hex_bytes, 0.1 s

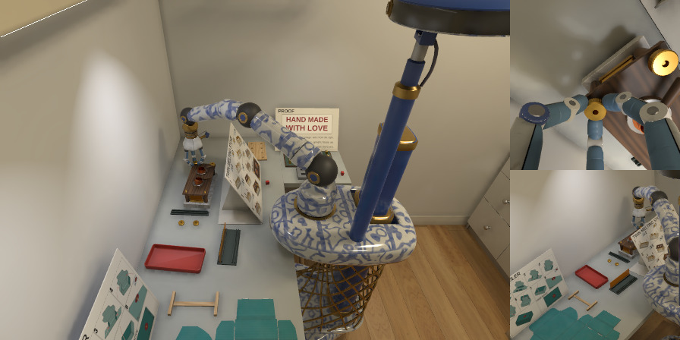R -280 891 1185, 0 100 0, 31 0 -95, 20, tips 0 -17 147, 16 8 146, -15 9 146. Base. Camera 993, 1 62 78, 100 -1 0

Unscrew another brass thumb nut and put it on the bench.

8007FF7F0800800800F7C8008008008008008007F480480D800800800
